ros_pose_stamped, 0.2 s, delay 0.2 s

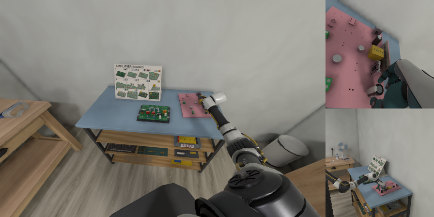R 481 -625 52, 0 0 -100, 71 -71 0, 20, tips 15 22 124, 15 72 125, 6 43 74, -10 40 66, -21 39 59. Base. Head -26 41. Camera 84 -43 636, 65 -32 -68, -44 -90 1
pose: {position: {x: 0.4806, y: -0.6251, z: 0.0518}, orientation: {x: 0.924, y: 0.382, z: -0.001, w: 0.002}}
gripper: {position: 0.0202}
thumb: {thumb_x: 0.0145, thumb_y: 0.0223, thumb_z: 0.1243}
index: {index_x: 0.0150, index_y: 0.0719, index_z: 0.1252}
middle: {middle_x: 0.0061, middle_y: 0.0431, middle_z: 0.0742}
ring: {ring_x: -0.0098, ring_y: 0.0399, ring_z: 0.0658}
little: {little_x: -0.0210, little_y: 0.0387, little_z: 0.0592}
base: {forward: 0.0000, left: 0.0000, turn_left: 0.000}
head: {pan: -0.450, tilt: 0.720}

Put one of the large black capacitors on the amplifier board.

pose: {position: {x: 0.4807, y: -0.6251, z: 0.0519}, orientation: {x: 0.924, y: 0.382, z: -0.001, w: 0.002}}
gripper: {position: 0.0105}
thumb: {thumb_x: 0.0146, thumb_y: 0.0298, thumb_z: 0.1243}
index: {index_x: 0.0151, index_y: 0.0645, index_z: 0.1253}
middle: {middle_x: 0.0060, middle_y: 0.0433, middle_z: 0.0746}
ring: {ring_x: -0.0099, ring_y: 0.0401, ring_z: 0.0654}
little: {little_x: -0.0211, little_y: 0.0389, little_z: 0.0588}
head: {pan: -0.448, tilt: 0.721}
